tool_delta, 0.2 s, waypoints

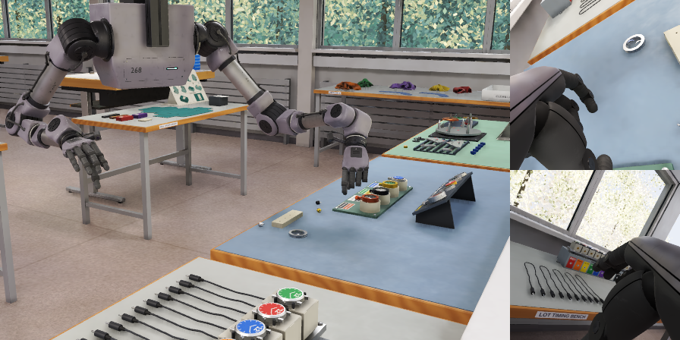R -394 374 1404, 46 78 -42, 33 -59 -74, 96, tips 15 -12 123, 26 105 124, 5 106 125, -16 106 122, -40 102 103. L 285 484 1657, 1 100 0, 18 0 98, 33, tips 15 -13 112, 24 -80 113, 5 -44 74, -11 -40 66, -27 -38 59. Base. Camera 563, 0 24 97, 100 -1 0

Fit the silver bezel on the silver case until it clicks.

R500500500t500500500 L530450500500500500502t500502502i500498501m500500500r500499500l500500500 B500500500
